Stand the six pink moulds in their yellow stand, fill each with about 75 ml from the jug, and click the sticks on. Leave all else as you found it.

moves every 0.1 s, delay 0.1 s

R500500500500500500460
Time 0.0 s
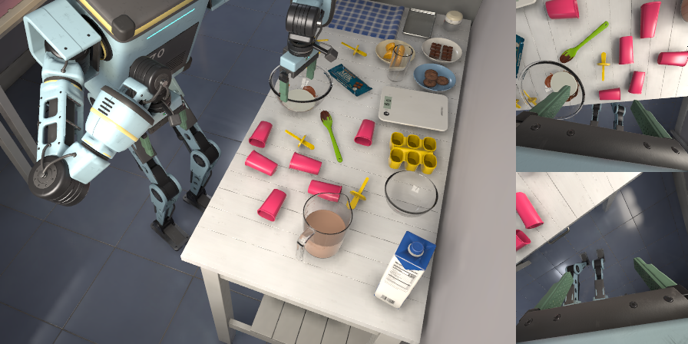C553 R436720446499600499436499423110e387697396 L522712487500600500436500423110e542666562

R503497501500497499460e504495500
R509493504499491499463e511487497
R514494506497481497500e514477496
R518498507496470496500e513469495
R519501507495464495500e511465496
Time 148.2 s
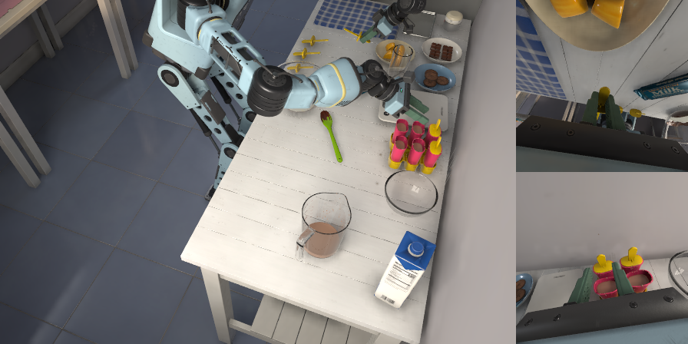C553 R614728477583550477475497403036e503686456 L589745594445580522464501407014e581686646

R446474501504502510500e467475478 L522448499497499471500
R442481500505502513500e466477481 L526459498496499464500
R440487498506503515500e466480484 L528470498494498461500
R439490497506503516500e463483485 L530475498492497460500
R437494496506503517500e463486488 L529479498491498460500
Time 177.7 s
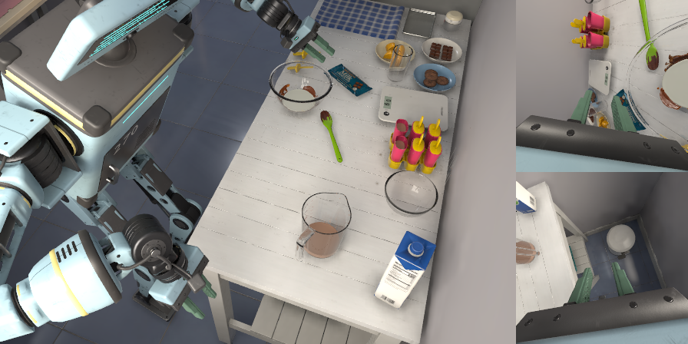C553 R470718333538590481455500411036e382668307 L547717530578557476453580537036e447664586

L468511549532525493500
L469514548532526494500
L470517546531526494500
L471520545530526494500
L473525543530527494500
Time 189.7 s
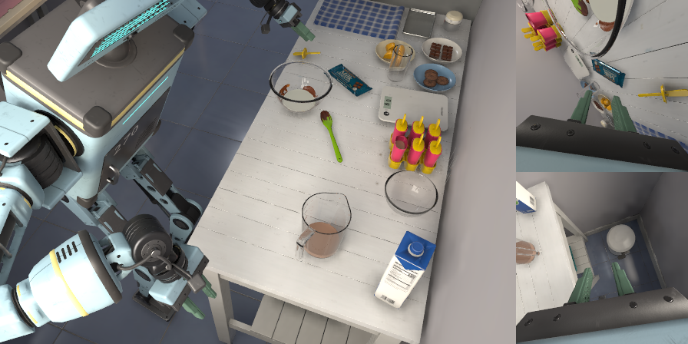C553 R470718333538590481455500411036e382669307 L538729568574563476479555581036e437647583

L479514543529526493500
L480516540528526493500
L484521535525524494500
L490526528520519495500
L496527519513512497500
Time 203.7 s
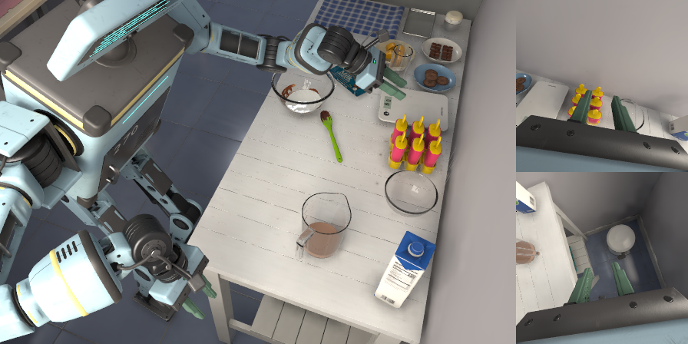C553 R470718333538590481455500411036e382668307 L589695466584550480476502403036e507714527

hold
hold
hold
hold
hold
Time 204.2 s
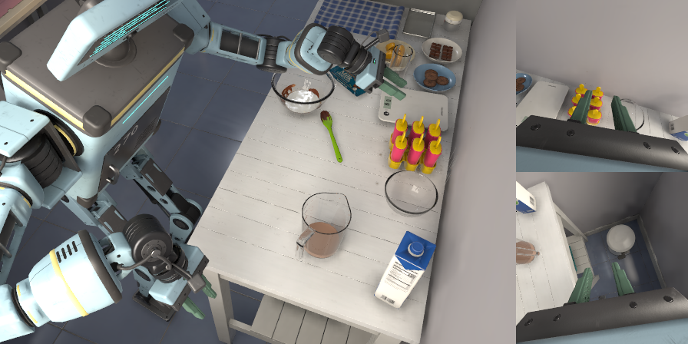C553 R470718333538590481455500411036e382668307 L589695466584550480476502403036e507714527

hold
hold
hold
hold
hold
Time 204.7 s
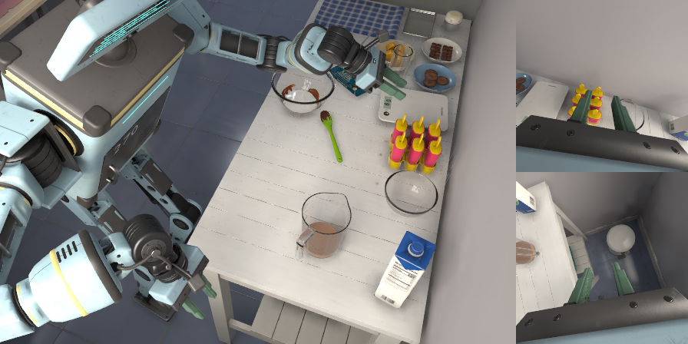C553 R470718333538590481455500411036e382668307 L589695466584550480476502403036e507714527

hold
hold
hold
hold
hold
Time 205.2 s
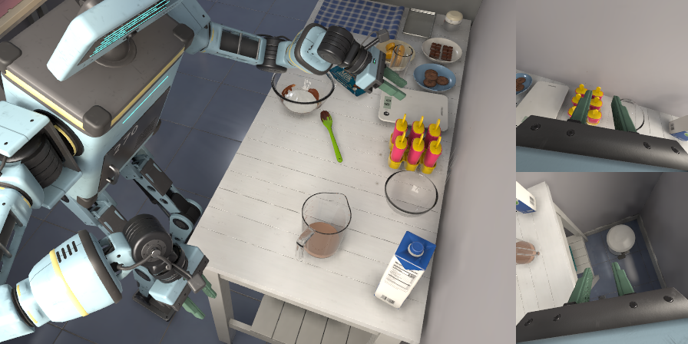C553 R470718333538590481455500411036e382668307 L589695466584550480476502403036e507714527

hold
hold
hold
hold
hold
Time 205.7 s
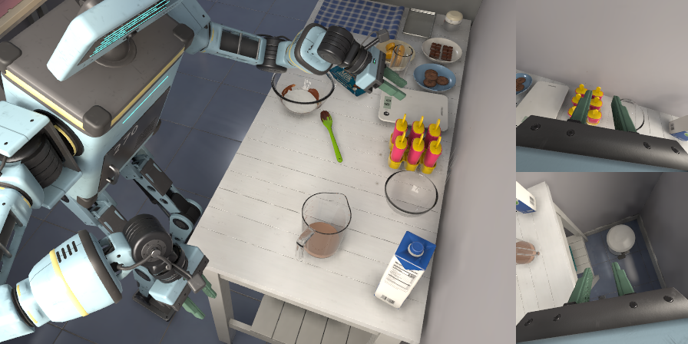C553 R470718333538590481455500411036e382668307 L589695466584550480476502403036e507714527

done
